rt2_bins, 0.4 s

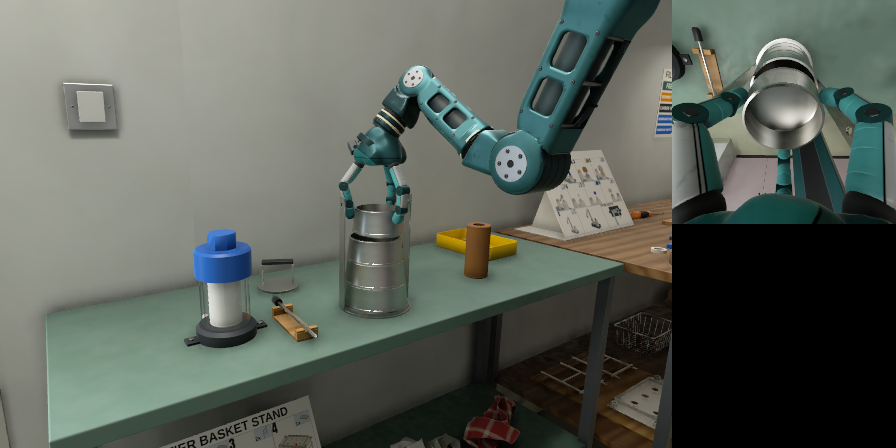R 450 -152 195, 0 1 -100, -89 -46 0, 92, tips 0 -55 152, 47 27 152, -47 27 152. Base. Camera 162 677 363, 41 -89 -22, -91 -42 0

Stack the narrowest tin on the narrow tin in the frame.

0 135 123 128 128 126 128 122 128 128 128 128 128 128 128 128 128 128 128 128
